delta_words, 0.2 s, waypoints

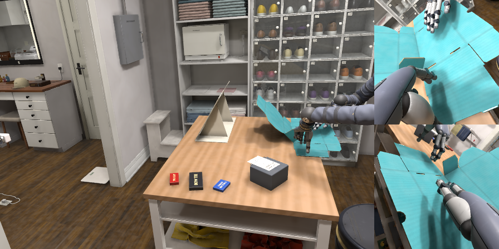R 744 681 1496, -18 97 -17, -89 -24 -39, 27, tips 55 104 75, 27 143 97, 4 147 108, -18 141 102, -40 122 85. L 547 642 1268, 0 100 -5, -19 -5 -98, 96, tips 15 12 123, 23 -105 124, 6 -107 126, -10 -40 67, -21 -39 60. Base. Camera 1523, -3 36 93, 100 7 0

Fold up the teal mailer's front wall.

R right 2 tipaway 0 open 3t501501500i500500499m500506494r500504495l500500500 L right 0 tipaway 0t500500500i500500500m500500500r500501500l500501501 B500500500
